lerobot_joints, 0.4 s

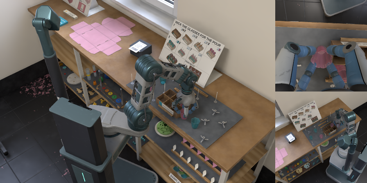R joints 81 -49 7 126 0 47 -57, 341 -321 78, 0 0 -100, 90 43 0, 42, tips 0 -29 157, 31 0 157, 0 32 157, -30 0 158. Torso joints 540. Base. Camera -783 -666 1385, 62 35 -70, 46 -89 -4
{"j1.pos": 81.1, "j2.pos": -49.4, "j3.pos": 6.5, "j4.pos": 126.5, "j5.pos": -0.1, "j6.pos": 47.1, "j7.pos": -57.1, "grip.pos": 26, "thumb_x.pos": 0.0, "thumb_y.pos": -29.3, "thumb_z.pos": 156.9, "index_x.pos": 31.2, "index_y.pos": 0.0, "index_z.pos": 157.1, "middle_x.pos": 0.0, "middle_y.pos": 31.7, "middle_z.pos": 157.3, "ring_x.pos": -29.7, "ring_y.pos": 0.0, "ring_z.pos": 157.5, "t1.pos": 540.1, "forward.pos": 0.0, "left.pos": 0.0, "turn_left.pos": 0.0}

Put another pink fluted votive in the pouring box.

{"j1.pos": 77.2, "j2.pos": -47.1, "j3.pos": -1.4, "j4.pos": 121.1, "j5.pos": 0.3, "j6.pos": 60.3, "j7.pos": -45.9, "grip.pos": 17, "thumb_x.pos": 0.0, "thumb_y.pos": -22.6, "thumb_z.pos": 154.6, "index_x.pos": 19.8, "index_y.pos": 0.0, "index_z.pos": 152.9, "middle_x.pos": 0.0, "middle_y.pos": 21.1, "middle_z.pos": 153.6, "ring_x.pos": -17.3, "ring_y.pos": 0.0, "ring_z.pos": 152.9, "t1.pos": 540.1, "forward.pos": 0.0, "left.pos": 0.0, "turn_left.pos": 0.0}
